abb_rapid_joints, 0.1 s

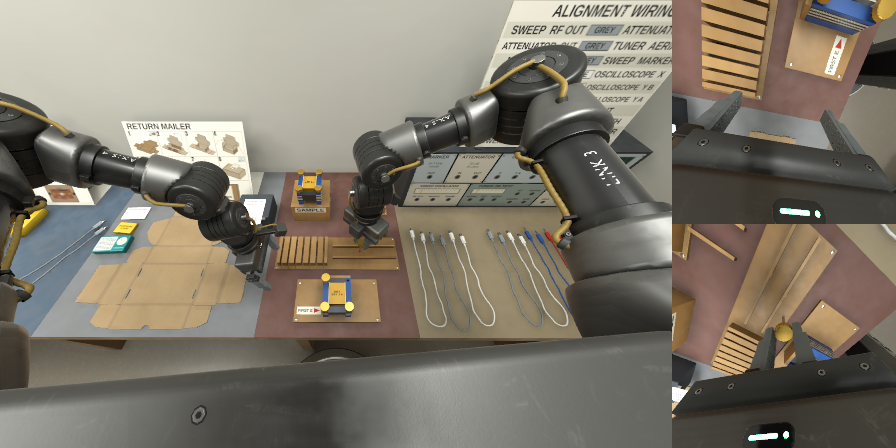R joints 99 12 -117 110 -63 -1 -125, 452 -105 137, 0 0 -100, -75 -66 -1, 24. L joints 97 28 -122 124 -50 -9 85, 404 151 122, -2 -21 -98, -100 8 0, 110. Torso joints 800. Base. Head -4 54. Camera 123 -6 686, 58 -4 -81, -8 -100 0
T_ROB_R: MoveAbsJ [98.6,12.5,-117.4,110.4,-63.1,-1.0,-125.3], vmax, fine, tool0;
T_ROB_R: g_MoveTo 23.7;
T_ROB_L: MoveAbsJ [97.2,28.2,-122.3,124.1,-50.0,-9.4,85.0], vmax, fine, tool0;
T_ROB_L: g_MoveTo 110.0;
Set_torso [800.2];
Set_base [0.0,0.0,0.0];
Set_head [-4.4,54.1];

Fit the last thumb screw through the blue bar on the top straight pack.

T_ROB_R: MoveAbsJ [98.5,8.3,-116.2,117.8,-63.6,-3.9,-124.7], vmax, fine, tool0;
T_ROB_R: g_MoveTo 12.7;
T_ROB_L: MoveAbsJ [97.4,28.2,-122.2,124.2,-50.1,-9.3,85.1], vmax, fine, tool0;
